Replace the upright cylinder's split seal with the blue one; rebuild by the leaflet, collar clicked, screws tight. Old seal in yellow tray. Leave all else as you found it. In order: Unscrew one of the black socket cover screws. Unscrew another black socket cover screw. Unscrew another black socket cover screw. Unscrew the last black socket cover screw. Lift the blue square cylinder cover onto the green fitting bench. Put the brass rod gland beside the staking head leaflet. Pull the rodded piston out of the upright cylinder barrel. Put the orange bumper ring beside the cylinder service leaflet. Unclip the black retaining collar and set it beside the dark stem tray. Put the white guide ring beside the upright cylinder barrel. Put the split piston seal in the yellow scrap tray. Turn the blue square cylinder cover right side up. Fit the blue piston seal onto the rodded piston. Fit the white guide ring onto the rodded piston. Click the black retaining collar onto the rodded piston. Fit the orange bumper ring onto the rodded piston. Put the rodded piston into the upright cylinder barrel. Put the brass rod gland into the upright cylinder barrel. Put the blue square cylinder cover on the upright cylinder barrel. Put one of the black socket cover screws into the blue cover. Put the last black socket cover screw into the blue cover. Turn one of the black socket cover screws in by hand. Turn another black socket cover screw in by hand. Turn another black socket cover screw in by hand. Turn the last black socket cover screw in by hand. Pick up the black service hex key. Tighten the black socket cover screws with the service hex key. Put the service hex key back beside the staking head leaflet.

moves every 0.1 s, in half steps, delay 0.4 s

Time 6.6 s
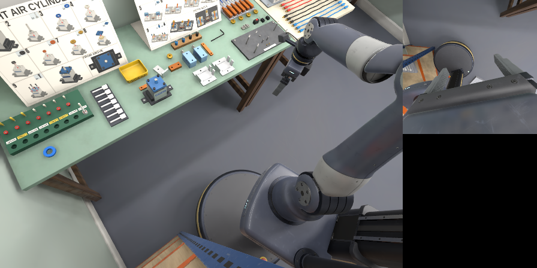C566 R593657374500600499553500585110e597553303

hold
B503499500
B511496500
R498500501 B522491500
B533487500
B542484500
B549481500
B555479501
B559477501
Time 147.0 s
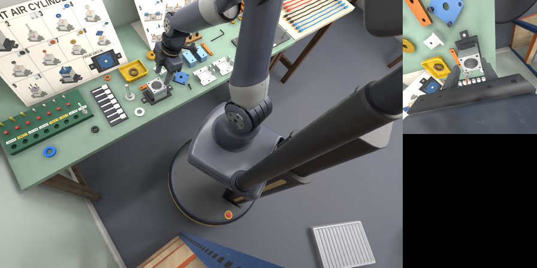C566 R480677382482598488566503425050e529553353

R430498440508450495500
R426498438505450497500
R423500436503454498500
R420502435504456500500
R421506437504460500500
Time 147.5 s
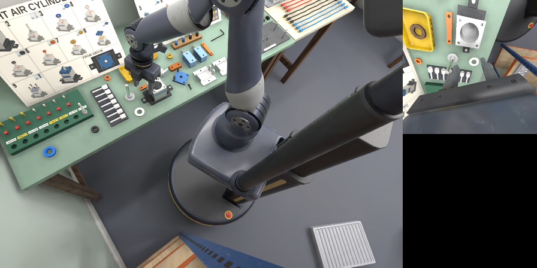C566 R463676367497600492593500462050e517556348

R421508437503462501500
R421508437501464502500
R419510438501466502500
R418512439502468503500
R418514439502470503500
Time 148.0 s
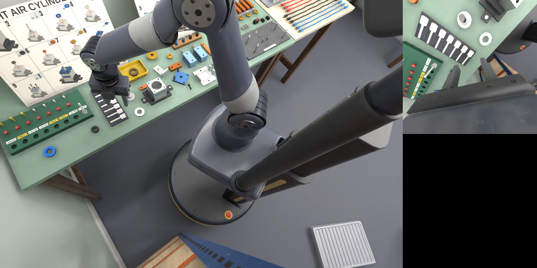C566 R442677350502600497600499503050e502563341

R418514439501470502500
R417514442501472502500
R417516442501476502500
R416518445501480502500
R415522446498480501500
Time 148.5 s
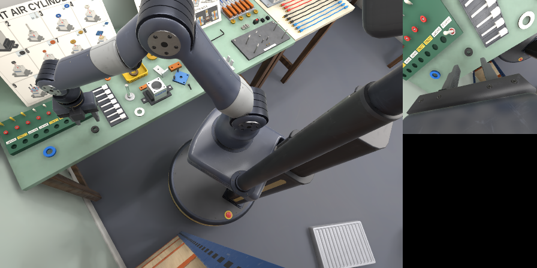C566 R419681333501600499594499534050e487575333

R421526451498484501500
R433536460499488503500
R454536473499490503500
R478530488
R496518498
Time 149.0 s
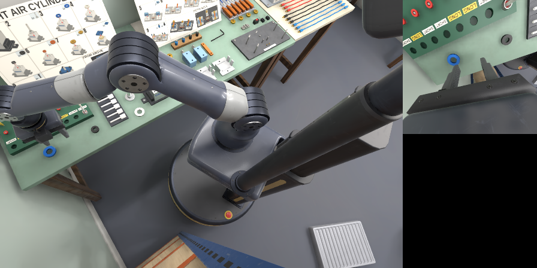C566 R396686318502600500585499553050e471597325

R503508501
R503504501
hold
hold
hold
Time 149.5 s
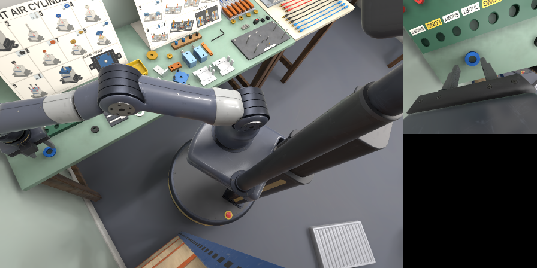C566 R387694313501600500582499558050e467608323

hold
hold
hold
hold
R506496501
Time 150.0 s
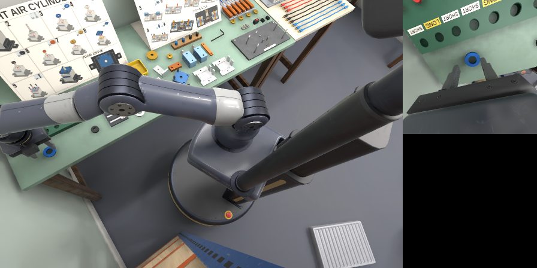C566 R387695313501600500582500558050e467608323

hold
R504496502
hold
hold
R506510506
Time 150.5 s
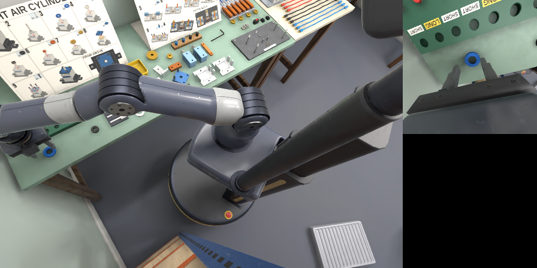C566 R388695313501600500582500558050e467607323

R509522511
R508526509
R504520502
R503514501
R503506501501500502500
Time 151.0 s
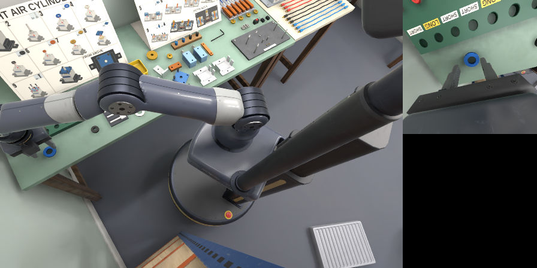C566 R388696314501600500582500558050e467608324

hold
hold
hold
R503498501500500500497
hold
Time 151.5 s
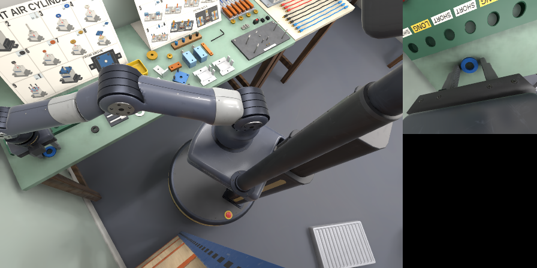C566 R389701314500600500582500558050e466609324

R502498499500500500496
hold
R501498502498500501497
hold
R503496501500500500497
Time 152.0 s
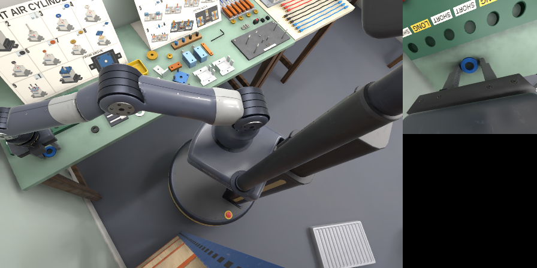C566 R389701314500600500582500558046e466609324

hold
R503498501500500500497
hold
hold
hold
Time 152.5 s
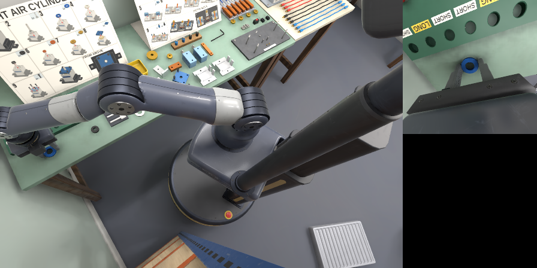C566 R389701314500600500582500558040e466609324

hold
hold
hold
R503480501
R504458502
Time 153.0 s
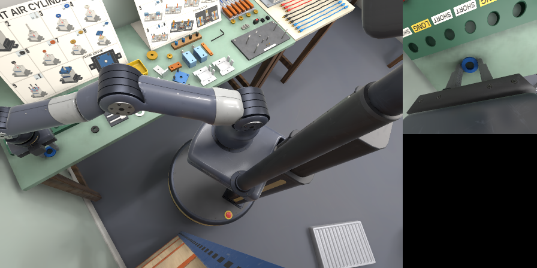C566 R389701314500600500582500558038e466609324

R509428506
R518408517
R536406534
R554422551
R567448564
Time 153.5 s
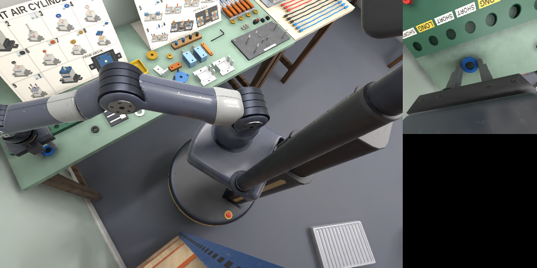C566 R389695314500600500582500558038e468604324

R574472574
R578488576
R582496578
R582498578
R579498578
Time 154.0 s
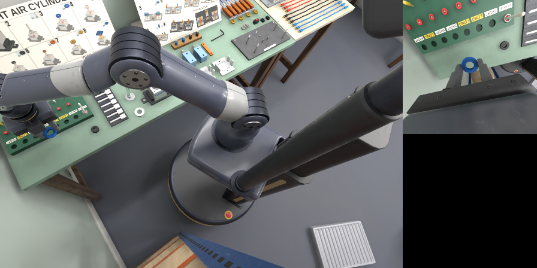C566 R401676327500600500582500558038e481582332

R579498578
R581498576
R581498576
R580498579
R580498579
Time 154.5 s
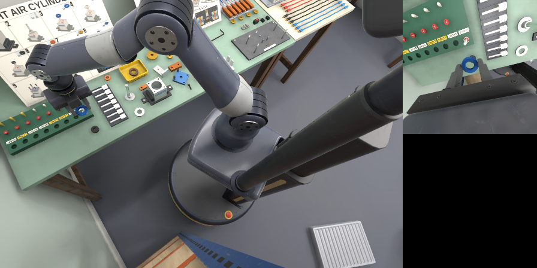C566 R422675348500600499582500558038e494568341

R574500574502500499500
R556508554
R535514532
R518510517
R509506511
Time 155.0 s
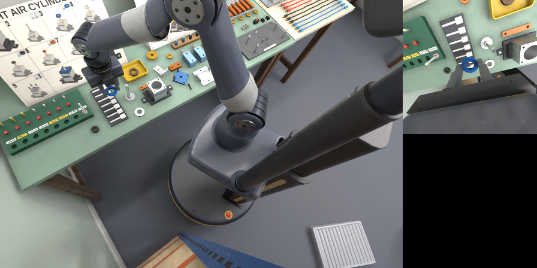C566 R444675369500600499582501558038e507561350

hold
hold
R502498499
hold
hold
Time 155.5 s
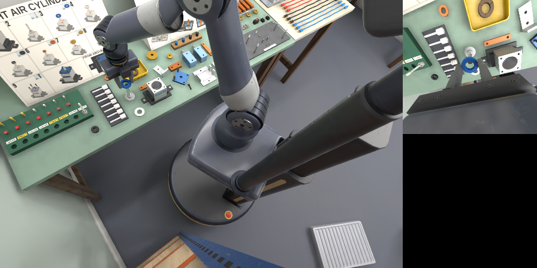C566 R450678376500600500582500558038e508561352

hold
hold
hold
hold
R501504502
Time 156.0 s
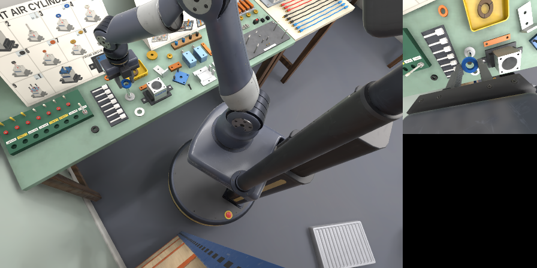C566 R450677375500600500582500558038e508561352

R501508502
R501508502
R503506501
R503506501
R503506501
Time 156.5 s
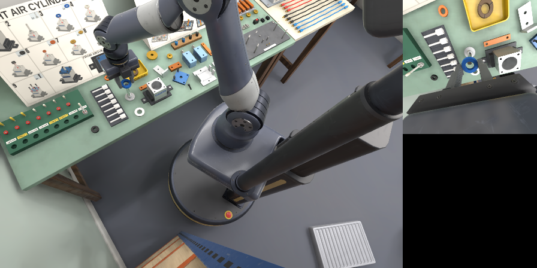C566 R450678376500600500582500558038e507561352

R502508499
R502506499
hold
R503500501
hold
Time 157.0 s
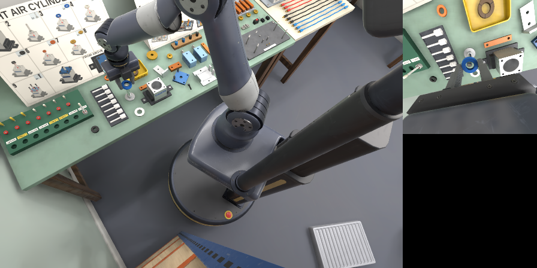C566 R450680376500600500582500558038e506562353

hold
hold
hold
R500510500499498503490
R500524500499498503490
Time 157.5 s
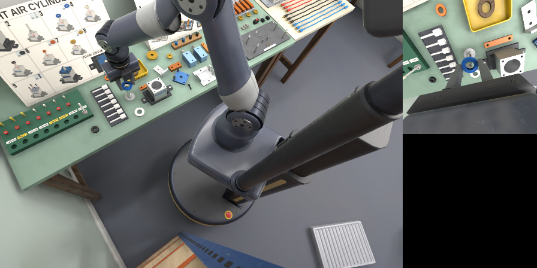C566 R451681376500600500582500558039e506562353

R503542501500500500490
R503554501
R500546500
R500528500
R503514501
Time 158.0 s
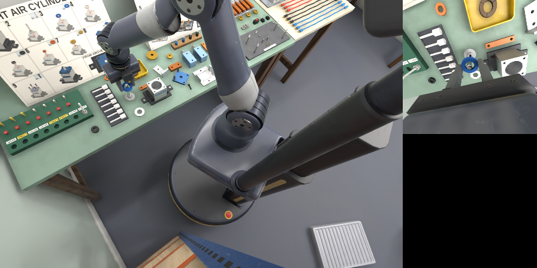C566 R450685376499600500581501558038e503564354

R503506501
hold
hold
hold
hold
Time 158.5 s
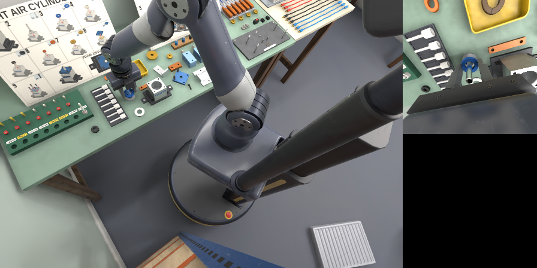C566 R451694376500600500581500558038e499568356

hold
hold
hold
R500500500
R500504500
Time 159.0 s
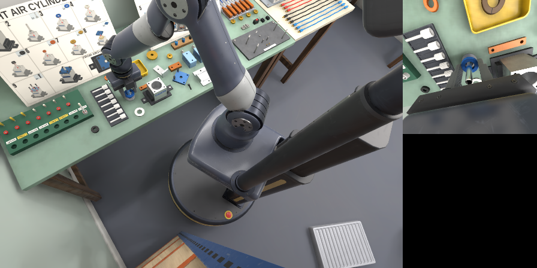C566 R451694376500600500581500558038e499568356

R500508500
R503508501
R503508501
R503508501
R502510499
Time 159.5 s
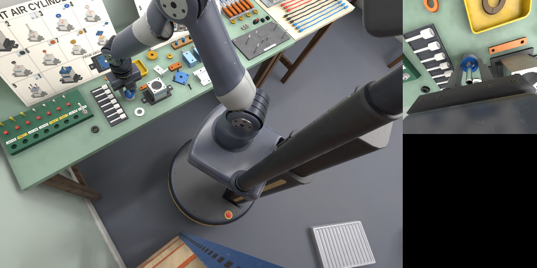C566 R450695376500600500581500558038e498569356

R500508500
R501508502
R503508501
R502506499500502500512
R502504499
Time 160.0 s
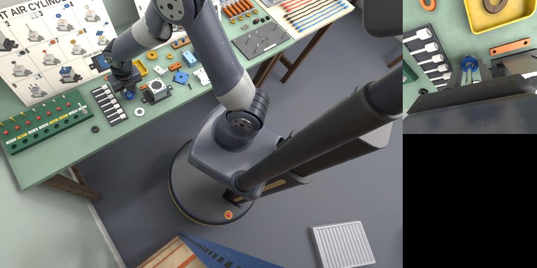C566 R450697376500600500581500558038e496570357

hold
hold
hold
hold
hold
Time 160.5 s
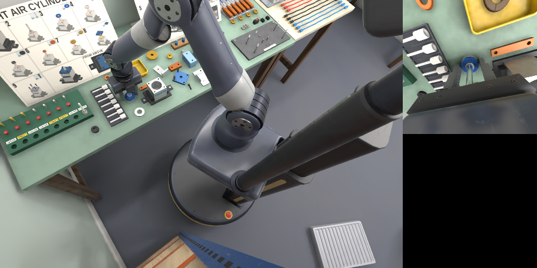C566 R450699376500600500582500557050e496571357

hold
hold
hold
R501484502
R501464502
R502438499
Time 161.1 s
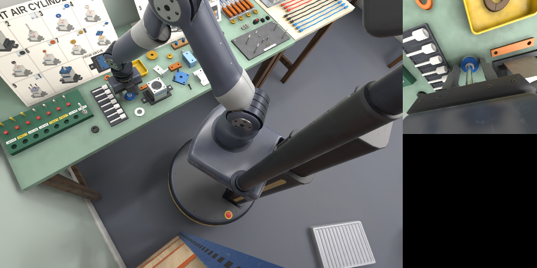C566 R450699376500600500582500557050e496571357

R503418498
R505414497
R507424493
R520450473
R533480452
